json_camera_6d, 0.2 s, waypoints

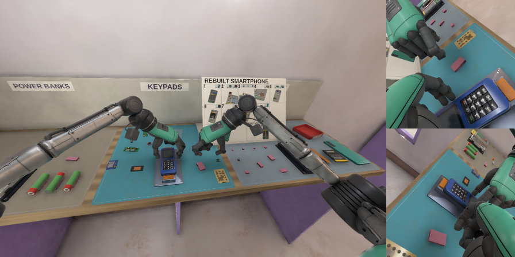R 56 99 514, -6 83 56, -98 4 -17, 31, tips 16 15 107, 16 79 107, 6 44 74, -10 40 66, -22 39 59. L -92 99 527, -7 81 58, -98 5 -18, 60, tips 14 -9 125, 23 -84 126, 6 -84 126, -10 -42 58, -22 -40 52. Base. Camera 414, 6 -83 -55
{"right": {"position": [0.056, 0.099, 0.514], "rotation": [0.162, 0.561, -0.812, -0.985, 0.040, -0.169], "gripper": 0.031, "thumb": [0.016, 0.015, 0.107], "index": [0.016, 0.079, 0.107], "middle": [0.006, 0.044, 0.074], "ring": [-0.010, 0.040, 0.066], "little": [-0.022, 0.039, 0.059]}, "left": {"position": [-0.092, 0.099, 0.527], "rotation": [0.178, 0.578, -0.796, -0.982, 0.048, -0.184], "gripper": 0.060, "thumb": [0.014, -0.009, 0.125], "index": [0.023, -0.084, 0.126], "middle": [0.006, -0.084, 0.126], "ring": [-0.010, -0.042, 0.058], "little": [-0.022, -0.040, 0.052]}, "base": [0.000, 0.000, 0.000]}

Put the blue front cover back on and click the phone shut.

{"right": {"position": [0.056, 0.099, 0.514], "rotation": [0.162, 0.561, -0.812, -0.985, 0.040, -0.169], "gripper": 0.031, "thumb": [0.016, 0.015, 0.107], "index": [0.016, 0.079, 0.107], "middle": [0.006, 0.044, 0.074], "ring": [-0.010, 0.040, 0.066], "little": [-0.021, 0.039, 0.058]}, "left": {"position": [-0.092, 0.099, 0.526], "rotation": [0.178, 0.578, -0.796, -0.982, 0.048, -0.184], "gripper": 0.060, "thumb": [0.015, -0.009, 0.125], "index": [0.023, -0.084, 0.126], "middle": [0.006, -0.084, 0.126], "ring": [-0.010, -0.039, 0.062], "little": [-0.021, -0.039, 0.057]}, "base": [0.000, 0.000, 0.000]}
